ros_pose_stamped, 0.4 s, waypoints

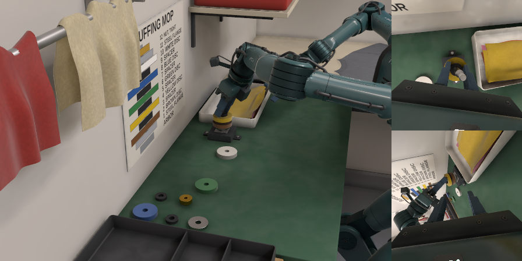R 448 -122 113, 59 66 -46, -31 -35 -89, 50. L 573 4 87, 41 -15 -90, -34 -94 0, 29. Base. Camera 229 1330 700, 28 -85 -44, -95 -30 -1
right_pose: {position: {x: 0.4478, y: -0.1223, z: 0.1130}, orientation: {x: -0.799, y: 0.305, z: -0.186, w: 0.484}}
right_gripper: {position: 0.0503}
left_pose: {position: {x: 0.5731, y: 0.0035, z: 0.0871}, orientation: {x: 0.960, y: -0.170, z: 0.219, w: 0.039}}
left_gripper: {position: 0.0287}
base: {forward: 0.0000, left: 0.0000, turn_left: 0.000}

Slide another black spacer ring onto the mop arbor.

right_pose: {position: {x: 0.4479, y: -0.1223, z: 0.1129}, orientation: {x: -0.799, y: 0.305, z: -0.185, w: 0.484}}
left_pose: {position: {x: 0.5732, y: 0.0035, z: 0.0861}, orientation: {x: 0.960, y: -0.170, z: 0.219, w: 0.038}}
left_gripper: {position: 0.0457}
base: {forward: -0.0001, left: -0.0002, turn_left: 0.000}
